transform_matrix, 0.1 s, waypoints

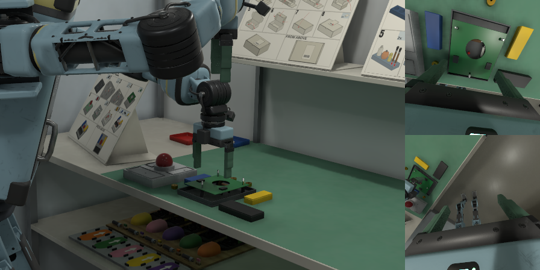R 445 -168 1172, 0 0 -100, 0 -100 0, 110. L 490 179 859, 1 1 -100, 56 -83 0, 110. Base. Camera 214 -1504 1362, 14 96 -23, 99 -14 2
right matrix: 1.000 0.000 0.002 0.445 0.000 -1.000 0.001 -0.168 0.002 -0.001 -1.000 1.172; gripper: 0.110
left matrix: 0.826 0.564 0.006 0.490 0.564 -0.826 0.008 0.179 0.009 -0.003 -1.000 0.859; gripper: 0.110
base: 0.000 0.000 0.000

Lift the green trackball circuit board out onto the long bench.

right matrix: 1.000 0.000 0.001 0.445 0.000 -1.000 0.000 -0.167 0.001 0.000 -1.000 1.171
left matrix: 0.818 0.575 0.009 0.491 0.575 -0.818 0.014 0.180 0.015 -0.006 -1.000 0.848
